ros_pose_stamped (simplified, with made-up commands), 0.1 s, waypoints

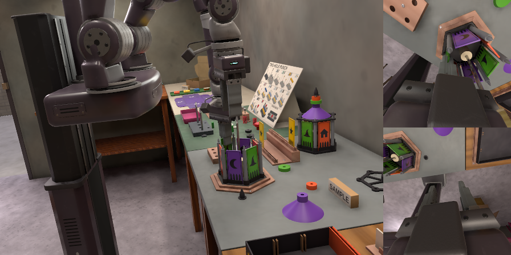R 333 -229 297, 0 0 -100, 14 -99 0, 52. L 338 56 122, 0 0 -100, 59 -81 0, 1. Base. Camera 250 -988 475, -2 96 -27, 99 -1 -11
right_pose: {position: {x: 0.3329, y: -0.2293, z: 0.2965}, orientation: {x: -0.997, y: -0.071, z: 0.001, w: 0.001}}
right_gripper: {position: 0.0521}
left_pose: {position: {x: 0.3380, y: 0.0558, z: 0.1222}, orientation: {x: 0.950, y: 0.311, z: -0.002, w: 0.000}}
left_gripper: {position: 0.0014}
base: {forward: 0.0000, left: 0.0000, turn_left: 0.000}

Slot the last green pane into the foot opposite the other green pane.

right_pose: {position: {x: 0.3332, y: -0.2291, z: 0.2965}, orientation: {x: -0.997, y: -0.071, z: 0.001, w: 0.001}}
left_pose: {position: {x: 0.3381, y: 0.0560, z: 0.1164}, orientation: {x: 0.950, y: 0.311, z: -0.002, w: 0.001}}
left_gripper: {position: 0.0004}
base: {forward: 0.0000, left: -0.0001, turn_left: 0.000}
